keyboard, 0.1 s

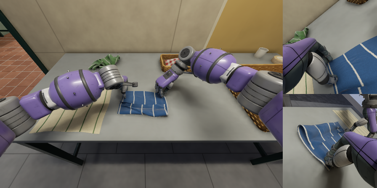R 116 443 386, -1 100 -1, -93 -1 -37, 0, tips 16 46 124, 23 52 126, 5 46 125, -13 47 121. L -89 438 398, 0 100 1, 0 1 -100, 42, tips 15 -18 124, 21 -75 125, 4 -75 125, -13 -76 122. Base. Head 0 49. Camera 461, 0 75 66, 100 0 0

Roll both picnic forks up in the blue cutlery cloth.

L> d1 f3 x1
